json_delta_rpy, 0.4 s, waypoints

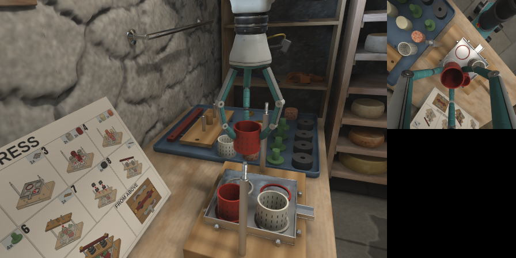R 494 -64 197, 0 -1 -100, -18 98 -1, 54, tips 0 -31 199, 30 18 199, -29 18 199. Base. Camera 432 450 453, 31 -85 -43, -95 -31 -6

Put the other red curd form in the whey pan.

{"arm": {"position": {"x": -67.2, "y": 6.2, "z": -77.3}, "rotation": {"roll": 0.5, "pitch": 0.2, "yaw": 4.9}, "grip": 0.23, "thumb": {"thumb_x": 0.0, "thumb_y": 12.0, "thumb_z": -2.0}, "index": {"index_x": -18.2, "index_y": -11.0, "index_z": -4.8}, "middle": {"middle_x": 19.0, "middle_y": -11.0, "middle_z": -5.0}}, "base": {"forward": 0.0, "left": -0.1, "turn_left": 0.0}}
